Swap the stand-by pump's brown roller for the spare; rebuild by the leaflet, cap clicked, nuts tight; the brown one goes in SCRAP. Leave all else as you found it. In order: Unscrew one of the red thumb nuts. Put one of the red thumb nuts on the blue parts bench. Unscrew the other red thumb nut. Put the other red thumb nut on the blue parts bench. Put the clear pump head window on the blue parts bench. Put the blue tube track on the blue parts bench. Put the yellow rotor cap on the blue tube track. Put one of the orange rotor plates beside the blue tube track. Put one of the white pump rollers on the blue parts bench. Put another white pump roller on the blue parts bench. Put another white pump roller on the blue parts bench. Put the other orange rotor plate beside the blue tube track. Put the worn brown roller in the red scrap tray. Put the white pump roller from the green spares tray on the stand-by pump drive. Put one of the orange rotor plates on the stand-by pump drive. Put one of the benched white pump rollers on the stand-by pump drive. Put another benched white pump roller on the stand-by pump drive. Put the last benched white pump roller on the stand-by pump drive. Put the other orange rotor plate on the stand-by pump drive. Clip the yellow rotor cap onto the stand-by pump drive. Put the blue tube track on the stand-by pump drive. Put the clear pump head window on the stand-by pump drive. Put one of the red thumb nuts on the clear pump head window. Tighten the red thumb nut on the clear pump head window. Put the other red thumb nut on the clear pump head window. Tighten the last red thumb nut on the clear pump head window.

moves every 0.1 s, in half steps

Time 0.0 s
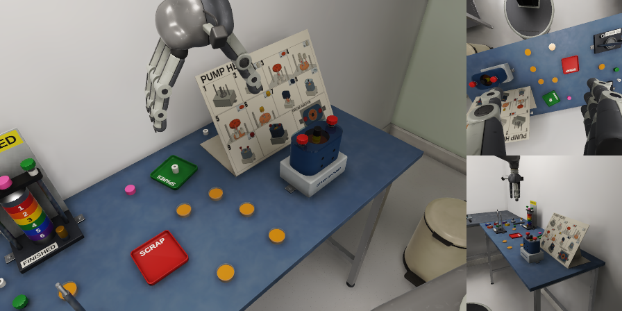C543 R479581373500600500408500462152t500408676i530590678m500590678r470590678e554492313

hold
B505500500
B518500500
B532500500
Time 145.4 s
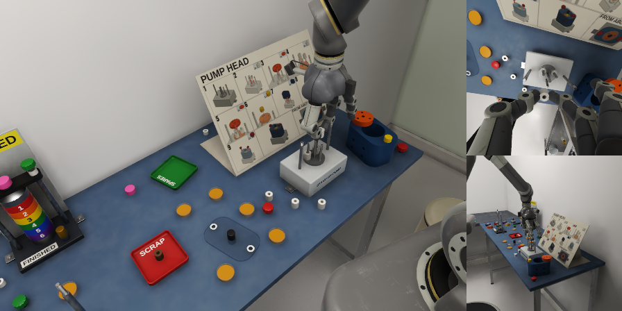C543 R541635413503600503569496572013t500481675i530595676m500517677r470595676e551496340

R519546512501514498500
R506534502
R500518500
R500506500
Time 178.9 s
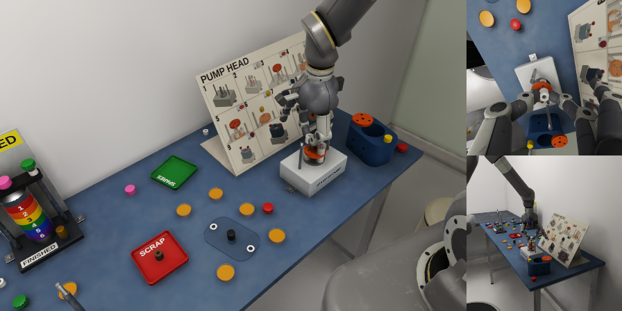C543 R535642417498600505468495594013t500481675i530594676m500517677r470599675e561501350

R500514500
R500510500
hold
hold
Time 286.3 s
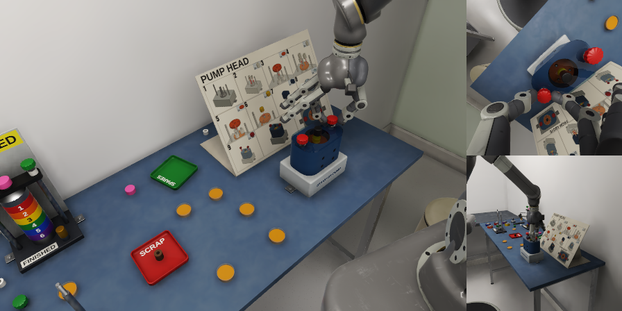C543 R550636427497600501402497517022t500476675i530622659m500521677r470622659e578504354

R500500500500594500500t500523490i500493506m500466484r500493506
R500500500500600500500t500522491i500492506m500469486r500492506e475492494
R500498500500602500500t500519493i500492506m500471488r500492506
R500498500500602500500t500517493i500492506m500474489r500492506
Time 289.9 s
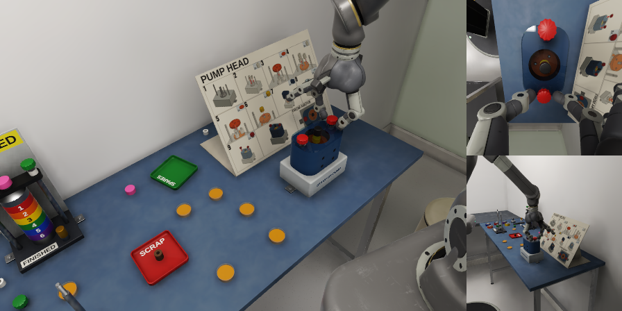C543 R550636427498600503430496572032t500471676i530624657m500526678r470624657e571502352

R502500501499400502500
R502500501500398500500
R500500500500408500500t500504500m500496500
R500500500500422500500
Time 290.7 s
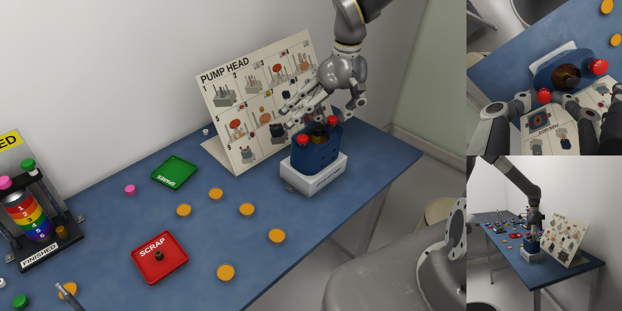C543 R550636427496600500401496489022t500476675i530623658m500522677r470623659e581505355

Rt500526488i500493506m500461480r500492506
R500498500500516500500t500525489i500492506m500463481r500492506
R500498500500542500500t500523490i500492506m500465483r500492506
R500498500500568500500t500522491i500492506m500467485r500492505
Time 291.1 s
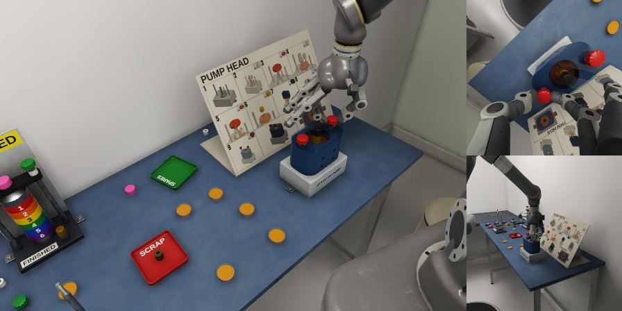C543 R550636427496600500400496505020t500477675i530614666m500521677r470613666e579505354

R500498500500588500500t500521491i500492505m500468485r500492505
R500498500500598500500t500527488i500493504m500460479r500492505
R500498500500602500500t500532485m500454473r500492505
R500498500500602500500t500532484i500494503m500453472r500492505
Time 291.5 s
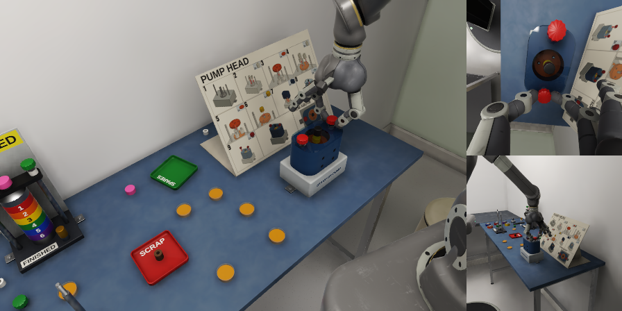C543 R550636427497600503436496577020t500477675i530604672m500521676r470602673e573503353

R500498500500600500500i500494503m500454473r500494503
R500498500500600500500t500531485i500494503
R500498500500602500500i500495502m500455474
R500498500498602499500t500530485i500495502r500498501
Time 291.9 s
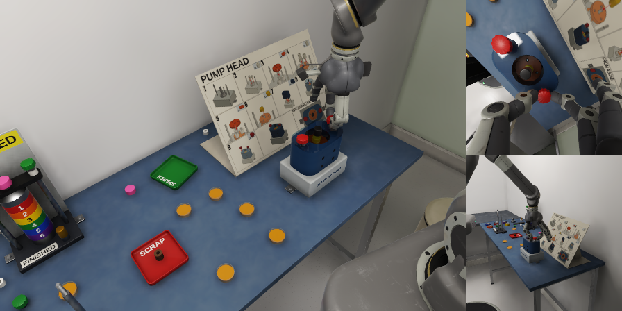C543 R550636427500600504508496600020t500477675i530597675m500521677r470597675e565502351

R500498500498600499500
R500498500500602500500e474500498
R500498500500606500500
R500498500500606500500
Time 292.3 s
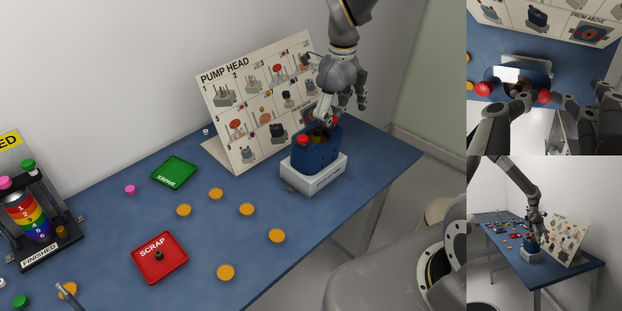C543 R550636427502600502577497563020t500477675i530595676m500520676r470596676e558502351

R500498500500606500500
R500498500500608500500
R500498500500610500500
R502498501500612500500
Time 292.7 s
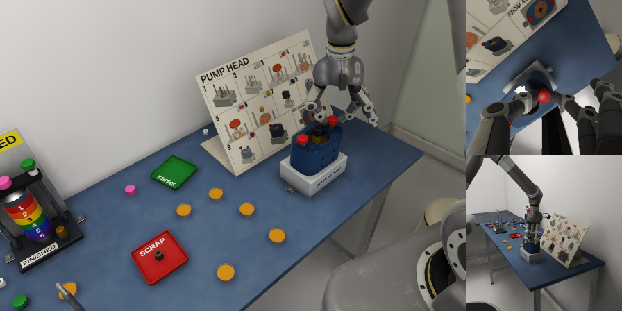C543 R550636427503600500600497496020t500477675i530595676m500521676r470596676e550503351

R502498501500614500500
R500498500500600500500e476508502
R500498500500578500500
R500498500500548500500
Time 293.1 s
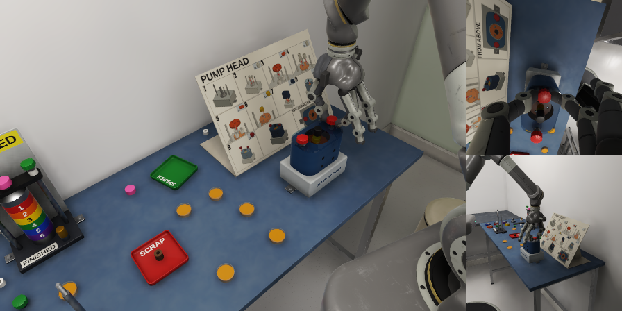C543 R550636427502600498572497430020t500477675i530595676m500521677r470596676e545505352

hold
R501498498500506500500
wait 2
Rt500519492m500471487r500499500
R500496500t500503499m500494499r500499500
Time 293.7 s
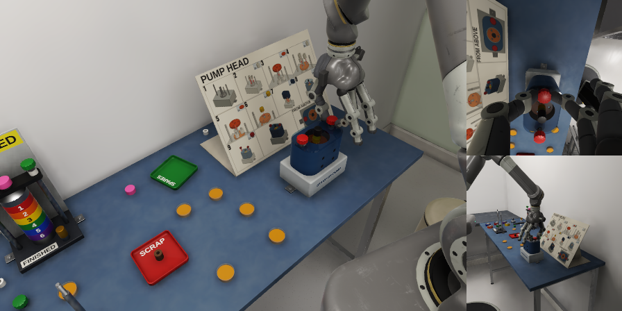C543 R550636427502600497567497426021t500477675i530595676m500521677r470595676e544505352

Rt500499500m500501500r500501500
Rt500498500m500502500r500501500
hold
R501496498
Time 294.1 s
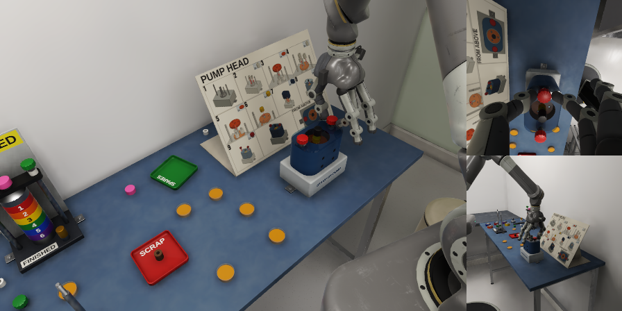C543 R550636427502600497566497425027t500474675i530595676m500524677r470596676e544505352

R501478498t500499499m500500499
R500460500500496500500
R498446499500476500500
R498442496500452500500t500499501i500514493m500502501r500514492
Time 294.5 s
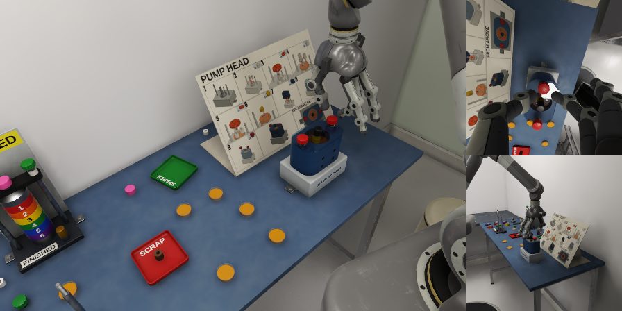C543 R550626427502600498575497434027t500473674i530595676m500524677r470596676e546502347

R495446496500424500500t500498501i500520489r500521487
R490452493498402499500i500522486m500503501r500520487
R484458488498394499500i500515489r500515489
R478464483500394500500t500499501i500510492r500510492
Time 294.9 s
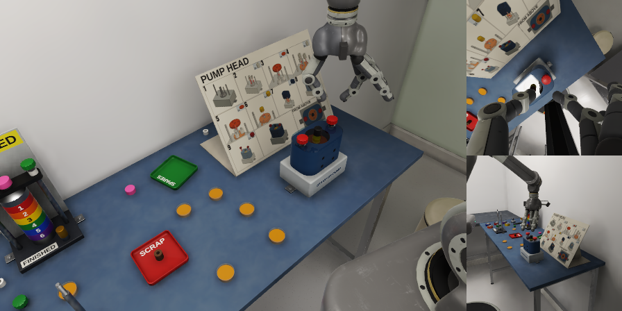C543 R547616424504600500600496502031t500472675i530619661m500526678r470620661e551497340

R471476476500394500500i500506495
R467490470500394500500i500504497
R464502471498394499500r500502498
R464512471497394500500i500501499
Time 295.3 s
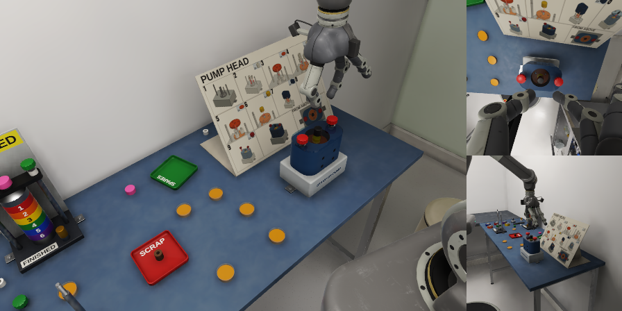C543 R540615418503600503567496574032t500471676i530625657m500527678r470624657e554493334

R466518472499394502500
R468522473500394500500
R469524474500394500500
R471530476499394502500
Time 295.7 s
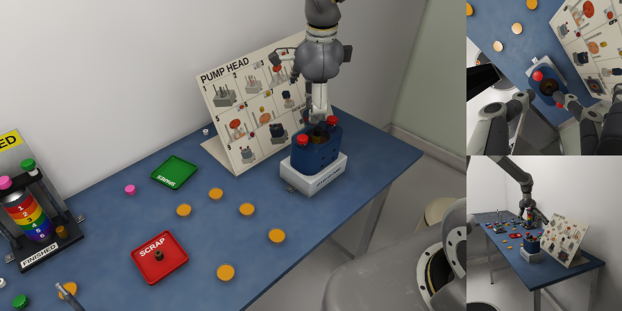C543 R533620412500600504490496599032t500471676i530625657m500527678r470625657e556493333

R476536482499394502500
R482540484500400500500
R486546489500426500500
R492552494500456500500
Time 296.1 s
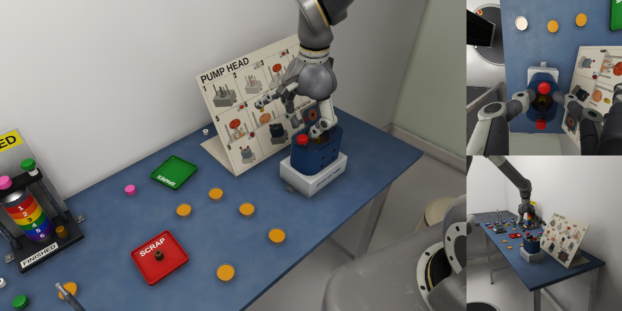C543 R529630409498600503432497573032t500471676i530625657m500527678r470625657e557495337

R498544499500480500500
R501534498t500505500m500497501
R500520497m500496501
Rt500505500m500495500
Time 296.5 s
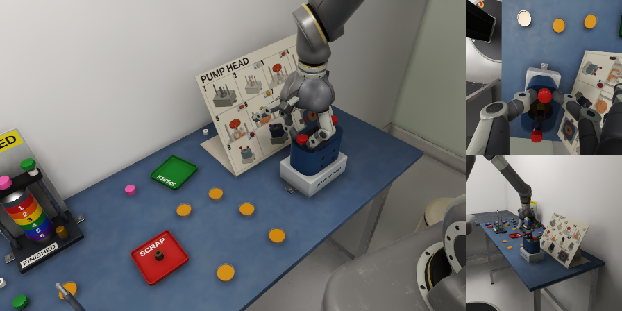C543 R529636409498600502428497570026t500475676i530625657m500524679r470625657e556497342

Rt500504499m500494498r500499501
R502500501t500513495i500495504m500479492r500495504
Rt500522490i500493506m500466484r500493506
R500498500500502500500t500524489i500492506m500464482r500492506
R500498500500518500500t500524490i500492506r500492506
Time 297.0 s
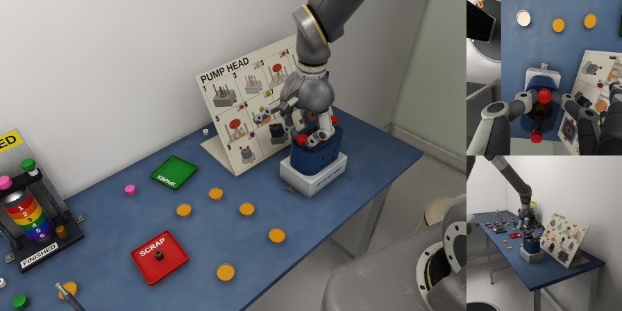C543 R529636409498600502429497570020t500477675i530618662m500521677r470618662e556497342

R500498500500536500500t500523490i500492506m500465483r500492506
R500498500500544500500i500492505r500492505
R500498500500544500500i500492505r500492505
R500498500500528500500i500492505r500492505
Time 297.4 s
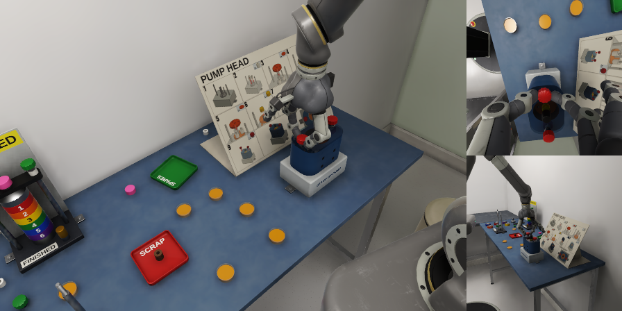C543 R529636409498600503452497588020t500477675i530608669m500521677r470608669e554497342

R497498498i500492505r500492505
Ri500492505m500466484r500492504
R497498498500502500500t500522491i500492504r500491504
hold
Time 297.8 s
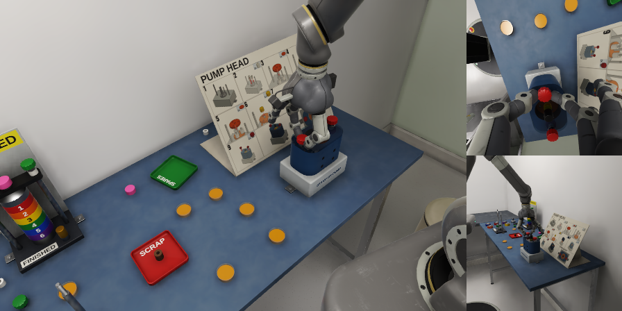C543 R530636409499600503455497589020t500478675i530600674m500521677r470600674e554497341

hold
Rt500511496i500500501m500482493r500500501
R494496498t500501500i500502499m500499500r500503499
Rt500499500i500502499m500501500
Rt500498500m500502500
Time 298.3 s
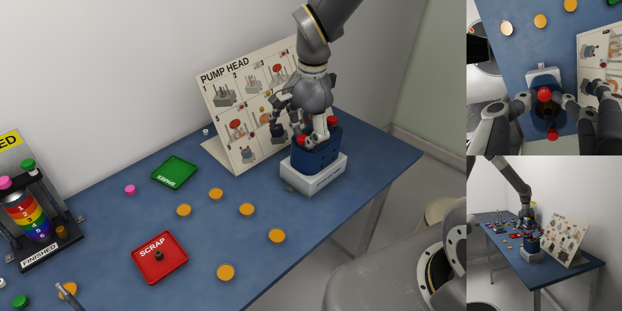C543 R529636409499600503456496590024t500476676i530598675m500523678r470598675e554497341

R497498498t500497499m500503499
R498496499
R500482500m500501500
R500462500500502500500t500499500i500508496m500501500r500507496
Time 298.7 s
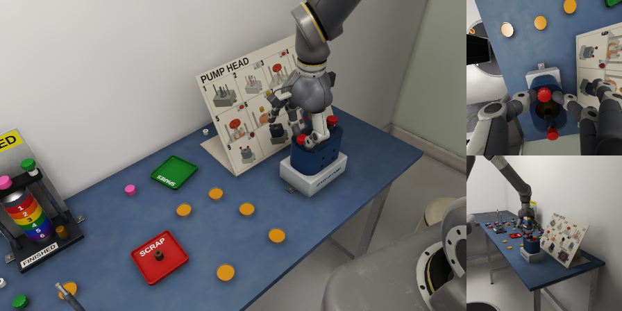C543 R529634409499600503456497590029t500473675i530598675m500525677r470598674e554496340

R501442496500516500500t500499501i500516490m500501501r500516491
R503428490500534500500t500494501i500516490m500505501r500516490
R509420474497560500500t500486501i500515489m500514501r500515490
R514418458496582499500t500478500i500512491m500521500r500512491
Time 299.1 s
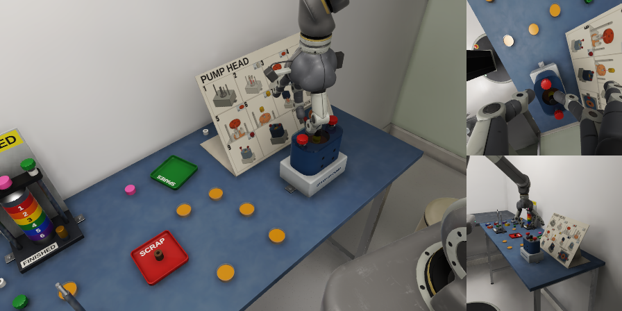C543 R530619406499600503482497598040t500468676i530616664m500531678r470615664e556491328

R519424442496592499500t500475500i500508493m500525500
R523436430496592499500t500481500i500505496r500505496
R523450430496584502500
R521462436497572500500
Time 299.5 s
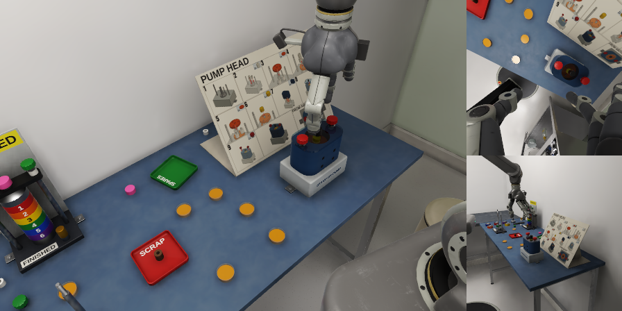C543 R534604392500600502548499588087t500445676i530625657m500555678r470624657e562487309

R517476448496550499500
R511488461497528500500
R508500479497512500500
R504506491
